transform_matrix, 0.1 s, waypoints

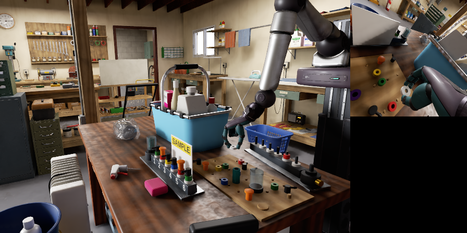R 525 -84 85, 0 -1 -100, 51 -86 1, 23, tips 15 26 125, 24 63 125, 6 63 125, -10 40 62, -21 39 56. Base. Camera 1165 652 435, -44 -87 -22, -89 45 -3
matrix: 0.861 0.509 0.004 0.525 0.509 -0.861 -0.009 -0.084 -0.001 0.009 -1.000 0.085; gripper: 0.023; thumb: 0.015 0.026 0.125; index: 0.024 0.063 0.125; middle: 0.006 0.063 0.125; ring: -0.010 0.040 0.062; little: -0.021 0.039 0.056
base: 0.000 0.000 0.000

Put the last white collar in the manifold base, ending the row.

matrix: 0.856 0.517 0.003 0.450 0.517 -0.856 -0.015 -0.105 -0.006 0.014 -1.000 0.131; gripper: 0.008; thumb: 0.017 0.041 0.121; index: 0.022 0.055 0.123; middle: 0.006 0.056 0.122; ring: -0.010 0.040 0.059; little: -0.021 0.039 0.054
